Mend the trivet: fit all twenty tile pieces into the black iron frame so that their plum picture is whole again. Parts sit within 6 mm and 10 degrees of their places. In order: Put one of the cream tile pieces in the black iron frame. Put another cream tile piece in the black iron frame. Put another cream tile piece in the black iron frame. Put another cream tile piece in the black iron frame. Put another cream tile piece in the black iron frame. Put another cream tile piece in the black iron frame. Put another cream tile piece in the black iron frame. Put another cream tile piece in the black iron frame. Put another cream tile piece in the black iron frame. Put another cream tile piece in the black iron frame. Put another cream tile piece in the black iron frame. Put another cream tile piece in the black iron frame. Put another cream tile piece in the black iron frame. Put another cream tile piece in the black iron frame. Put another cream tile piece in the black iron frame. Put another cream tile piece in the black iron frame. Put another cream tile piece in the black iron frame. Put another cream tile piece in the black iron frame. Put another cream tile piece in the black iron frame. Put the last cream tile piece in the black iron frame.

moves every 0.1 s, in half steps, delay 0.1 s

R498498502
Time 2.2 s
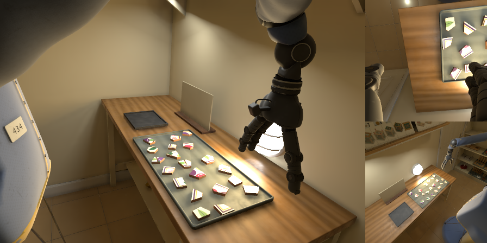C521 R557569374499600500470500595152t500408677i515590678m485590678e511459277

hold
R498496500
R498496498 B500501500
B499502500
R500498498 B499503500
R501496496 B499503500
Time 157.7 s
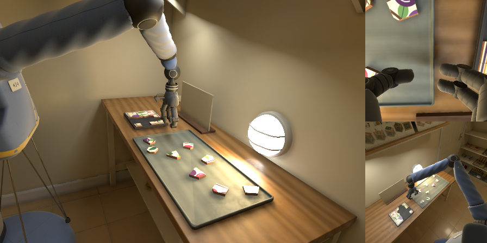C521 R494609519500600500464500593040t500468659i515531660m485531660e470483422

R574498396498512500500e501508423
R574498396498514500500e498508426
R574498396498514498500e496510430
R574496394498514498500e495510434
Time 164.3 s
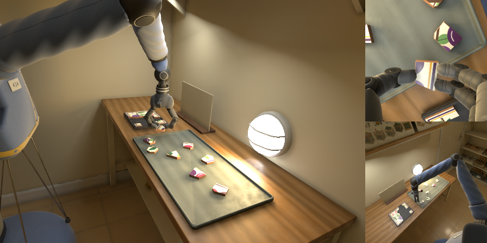C521 R477611519501600500400501507031t500472659i515527660m485526660e469480419

R411496597500458502500
R411498599500460500500e489498598
R413498599502462500500e482496598
R411498599502464500500e478496600
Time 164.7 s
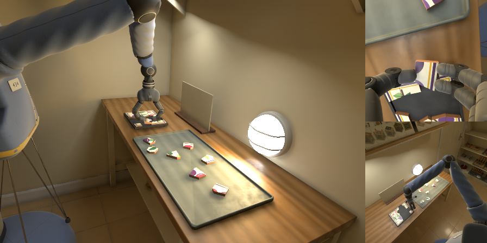C521 R459611540500600500403500477031t500472660i515526660m485526660e466478441

R414498593502468500500e477500597
R422502586500472500500e476504589
R437508569500480500500e482512572
R458514547502486500500e490516549
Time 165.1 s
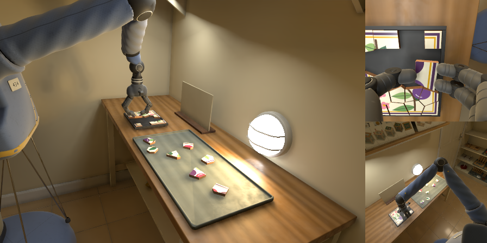C521 R444611556500600499409500459031t500472660i515526660m485526660e462477457

R479512524
R490506508
hold
hold
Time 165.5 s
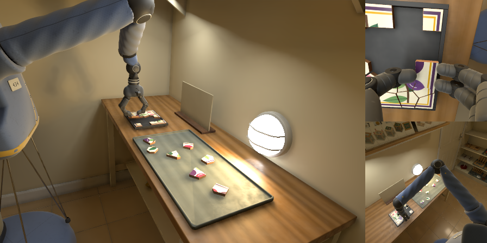C521 R440614561500600500411500455031t500472660i515526660m485526660e460479464

hold
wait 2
R498500500
hold
hold
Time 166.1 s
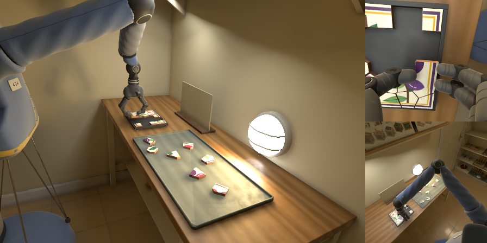C521 R440614560500600500411500455031t500472660i515526660m485526660e460479464

hold
R500506500500494500500
R500514498500492500500
R498516498500494500500
R498514500
